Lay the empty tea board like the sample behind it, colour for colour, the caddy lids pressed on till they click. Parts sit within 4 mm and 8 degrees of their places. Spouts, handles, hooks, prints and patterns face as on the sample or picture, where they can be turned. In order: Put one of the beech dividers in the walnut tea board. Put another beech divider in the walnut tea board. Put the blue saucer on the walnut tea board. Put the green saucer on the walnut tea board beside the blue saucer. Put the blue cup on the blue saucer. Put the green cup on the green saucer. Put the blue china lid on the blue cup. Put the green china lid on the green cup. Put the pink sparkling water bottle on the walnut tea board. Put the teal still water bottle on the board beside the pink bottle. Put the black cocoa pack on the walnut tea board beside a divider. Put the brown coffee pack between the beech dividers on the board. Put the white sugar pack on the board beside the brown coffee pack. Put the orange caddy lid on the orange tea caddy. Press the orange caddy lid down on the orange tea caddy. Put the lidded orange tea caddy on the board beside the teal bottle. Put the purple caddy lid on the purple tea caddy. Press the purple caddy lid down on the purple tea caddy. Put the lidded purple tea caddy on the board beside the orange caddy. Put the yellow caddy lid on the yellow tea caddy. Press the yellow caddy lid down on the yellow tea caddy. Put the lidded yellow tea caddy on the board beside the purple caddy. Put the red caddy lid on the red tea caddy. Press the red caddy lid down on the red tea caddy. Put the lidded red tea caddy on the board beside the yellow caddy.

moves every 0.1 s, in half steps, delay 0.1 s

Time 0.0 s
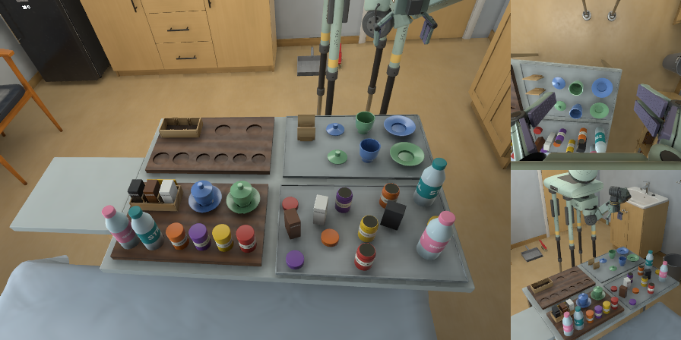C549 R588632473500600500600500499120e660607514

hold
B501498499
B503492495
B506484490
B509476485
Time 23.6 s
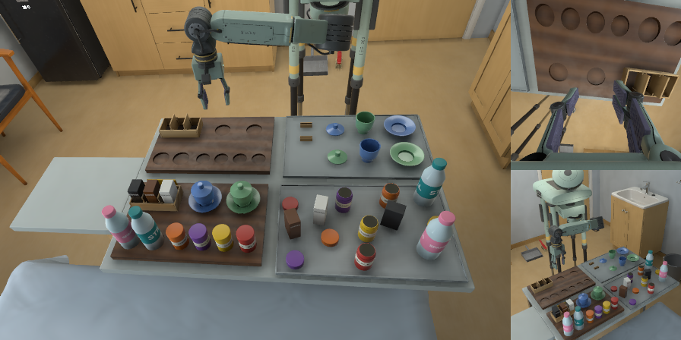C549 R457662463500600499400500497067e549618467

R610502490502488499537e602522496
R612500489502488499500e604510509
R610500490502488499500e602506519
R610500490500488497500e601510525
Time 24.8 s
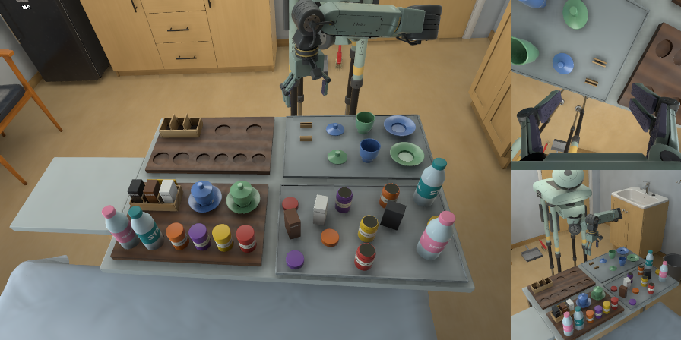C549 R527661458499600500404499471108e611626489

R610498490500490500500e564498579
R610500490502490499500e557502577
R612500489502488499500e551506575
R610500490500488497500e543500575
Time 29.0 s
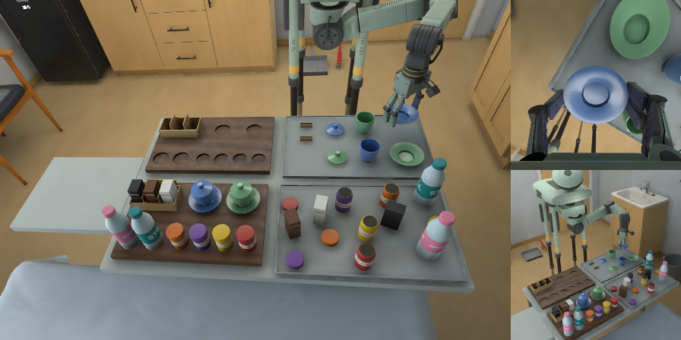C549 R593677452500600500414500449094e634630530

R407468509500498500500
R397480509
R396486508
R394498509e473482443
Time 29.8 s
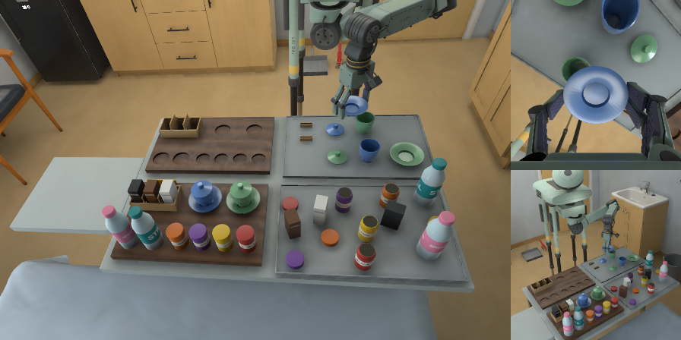C549 R550671455501600500415501447094e621621506

R390510510e446502421
R390508510e441510417
R390508510498498501500e433508420
R392508509e428504427
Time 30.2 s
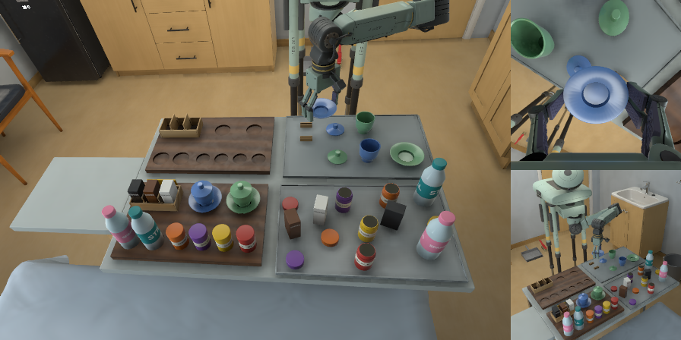C549 R527673457501600500415501447094e608622489

R391508511e418516424
R391510511501498502500e413514430
R392510509e409498445
R392506509e407488455
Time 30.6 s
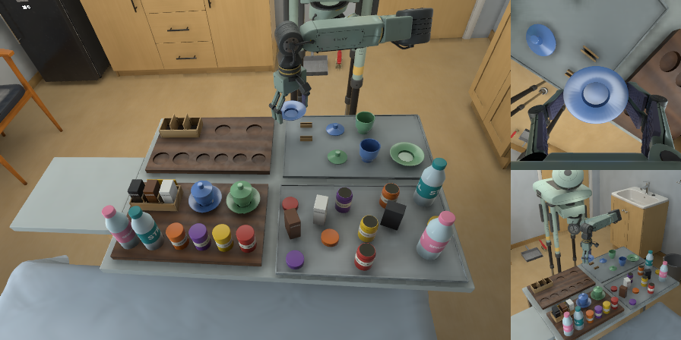C549 R504676459501600501416501446094e590623474

R391506511e402500456
R394508509e401524454
R393510510498498501500e397526462
R392510509
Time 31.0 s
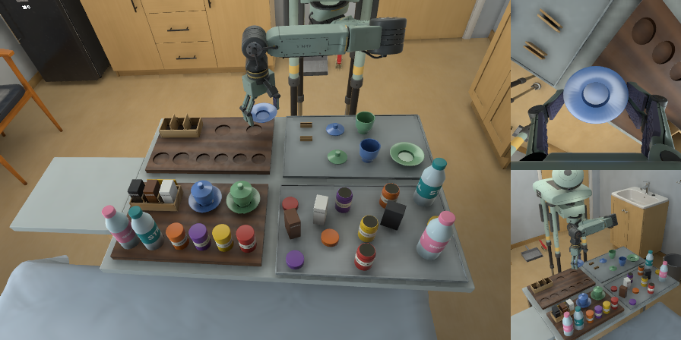C549 R481677462501600501416501446094e567626465

R393508510
R394506509
R406510508
R432522506500498503500
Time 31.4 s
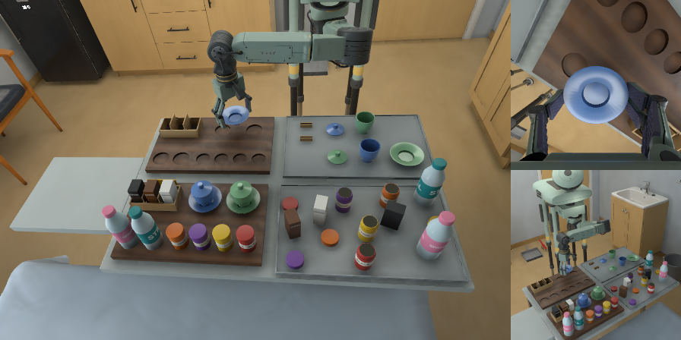C549 R459679464501600500416501445094e546626463

R457532502
R482534499
R494526499
R503514500
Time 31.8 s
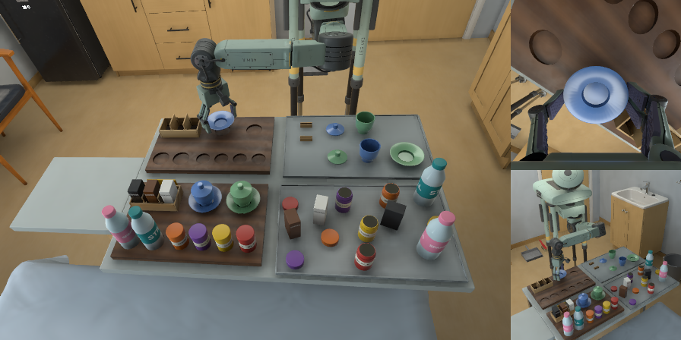C549 R451685464500600500417500444094e541629463

hold
R502500499
hold
hold
R500512500
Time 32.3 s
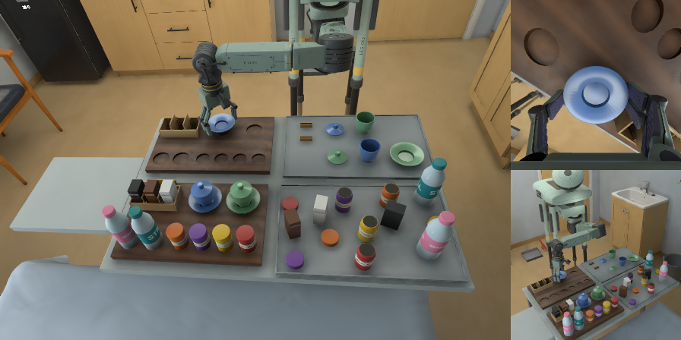C549 R451687464500600500417500444094e541629463

R500522500
R500524500
R500520500500500500511
R500512500
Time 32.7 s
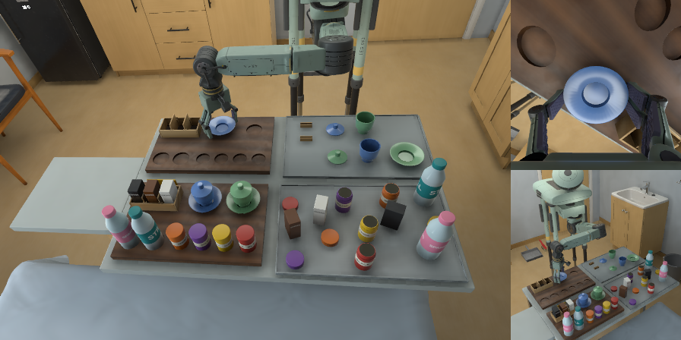C549 R451691464500600500417500444094e541631462

hold
hold
R500498500
R502486499
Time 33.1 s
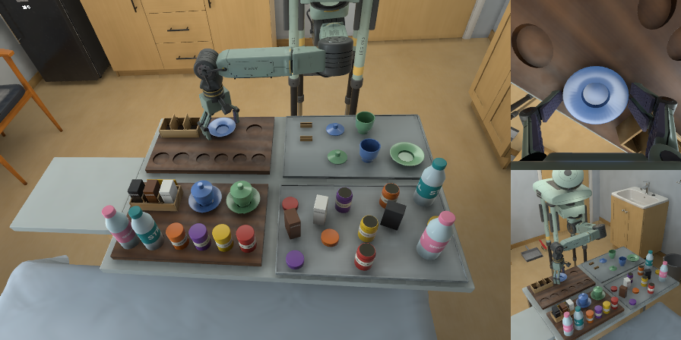C549 R451692464500600500417500444105e541631462

R503472498500500500503
R516454495
R533442490e531480504
R563450481
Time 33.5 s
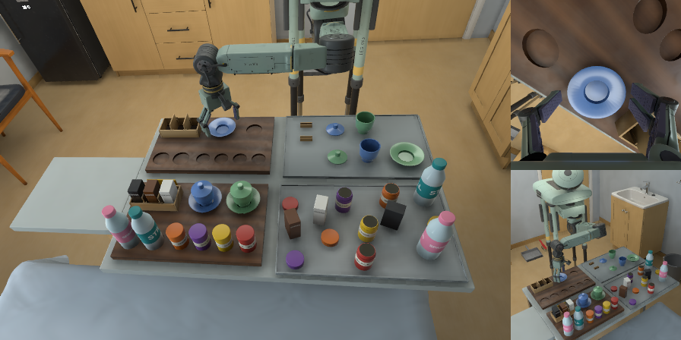C549 R453684463500600500417500444108e545627463

R588470471500498500500
R605482467
R609486466502498499500
R608488467502498499500
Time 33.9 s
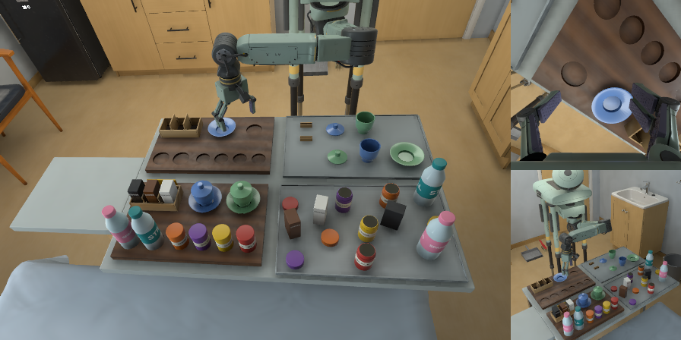C549 R472678458499600500417499444108e565626465

R606488465500496497500e593506521
R605490467e588510524
R605490467e587510530
R605488467502498499500
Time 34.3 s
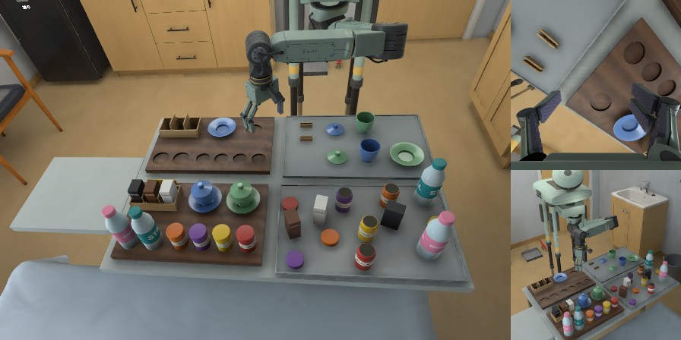C549 R494676451500600500419500442108e584627470

R609486466
R608488467500498500500
R608488467499496498500
R606488465
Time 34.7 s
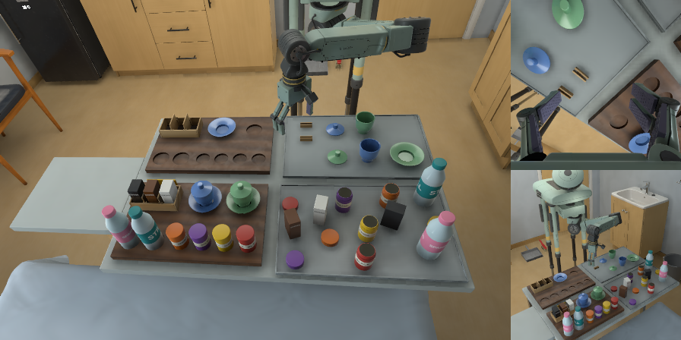C549 R517673444499600500419499441108e601629479

R606488465e558516541
R605488467500498500500e551512542
R608490467e547484553
R608492467500496497500e539478553
